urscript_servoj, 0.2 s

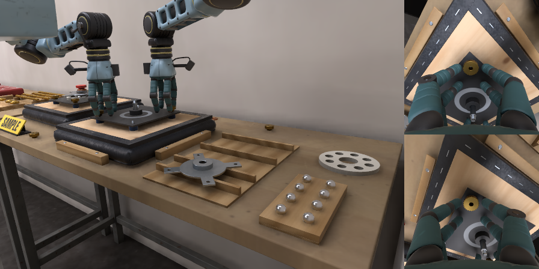R joints 77 33 -97 106 75 -80 -136, 416 -82 87, 0 0 -100, -86 -51 0, 33, tips 19 -24 131, 19 25 131, -19 25 131, -19 -25 131. L joints 50 27 -80 124 -125 101 132, 295 34 88, 0 0 -100, 74 67 0, 33, tips 19 25 131, 19 -25 131, -19 -24 131, -19 24 131. Torso joints 740. Base. Camera -182 -669 255, 76 58 -30, 60 -80 -3
servoj([1.3446, 0.5738, -1.6922, 1.8469, 1.3124, -1.3936, -2.3653]) # right
rq_move(180) # right
set_thumb([0.019, -0.024, 0.131]) # right
set_index([0.019, 0.025, 0.131]) # right
set_middle([-0.019, 0.025, 0.131]) # right
set_ring([-0.019, -0.025, 0.131]) # right
servoj([0.8691, 0.4724, -1.3953, 2.1631, -2.1870, 1.7640, 2.3037]) # left
rq_move(179) # left
set_thumb([0.019, 0.025, 0.131]) # left
set_index([0.019, -0.025, 0.131]) # left
set_middle([-0.019, -0.024, 0.131]) # left
set_ring([-0.019, 0.024, 0.131]) # left
set_torso([0.740])
set_base([0.000, 0.000, 0.0000])

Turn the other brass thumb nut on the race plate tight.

servoj([1.3654, 0.5893, -1.7158, 1.8673, 1.3304, -1.3818, -2.7266]) # right
rq_move(178) # right
servoj([0.8078, 0.4782, -1.3380, 2.1673, -2.2301, 1.8018, 2.6258]) # left
set_thumb([0.019, 0.025, 0.132]) # left
set_base([0.000, 0.000, 0.0002])
